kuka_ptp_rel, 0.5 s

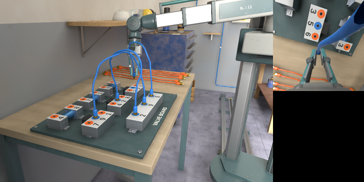R joints 61 81 102 99 11 -82 -96, 407 -546 96, 17 11 -98, 55 -83 0, 12. Torso joints 698. Base. Camera 1192 42 355, -76 -55 -34, -59 81 0

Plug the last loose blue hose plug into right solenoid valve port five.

PTP_REL {A1 2.53, A2 -1.38, A3 -11.4, A4 -11.4, A5 17.90, A6 2.96, A7 3.70}
GRIP(0.0)
